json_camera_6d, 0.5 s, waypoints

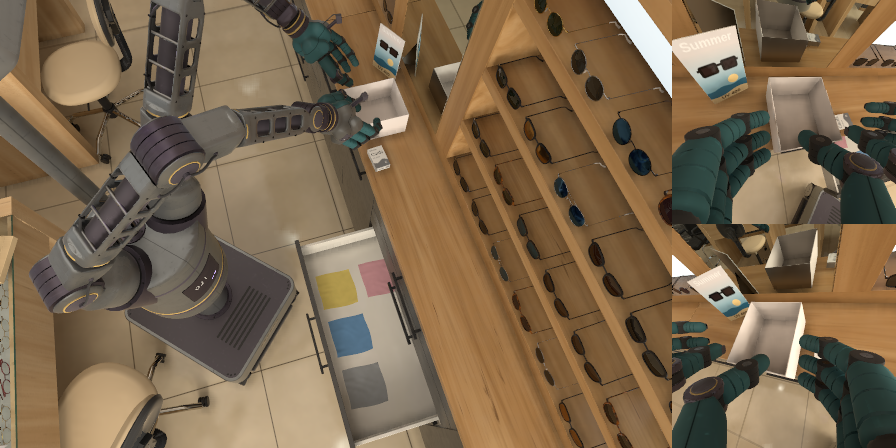R 84 -356 1518, 48 -20 85, 48 87 -7, 49, tips 0 -39 231, 37 38 234, 0 38 234, -37 38 234. L 35 -526 1581, 64 39 67, 9 82 -57, 47, tips 0 39 232, 37 -36 234, 0 -36 234, -37 -36 234. Camera 1883, 0 -38 -93
{"right": {"position": [0.084, -0.356, 1.518], "rotation": [0.734, -0.444, -0.514, 0.481, 0.874, -0.069], "gripper": 0.049, "thumb": [0.000, -0.039, 0.231], "index": [0.037, 0.038, 0.234], "middle": [0.000, 0.038, 0.234], "ring": [-0.037, 0.038, 0.234]}, "left": {"position": [0.035, -0.526, 1.581], "rotation": [0.767, -0.420, -0.486, 0.090, 0.819, -0.566], "gripper": 0.047, "thumb": [0.000, 0.039, 0.232], "index": [0.037, -0.036, 0.234], "middle": [0.000, -0.036, 0.234], "ring": [-0.037, -0.036, 0.234]}}

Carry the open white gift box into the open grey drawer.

{"right": {"position": [0.130, -0.356, 1.587], "rotation": [0.733, -0.443, -0.517, 0.481, 0.874, -0.067], "gripper": 0.035, "thumb": [0.000, -0.031, 0.232], "index": [0.037, 0.030, 0.234], "middle": [0.000, 0.030, 0.234], "ring": [-0.037, 0.030, 0.234]}, "left": {"position": [0.082, -0.511, 1.644], "rotation": [0.772, -0.419, -0.479, 0.106, 0.827, -0.552], "gripper": 0.030, "thumb": [0.000, 0.028, 0.232], "index": [0.037, -0.028, 0.234], "middle": [0.000, -0.028, 0.234], "ring": [-0.037, -0.028, 0.234]}}
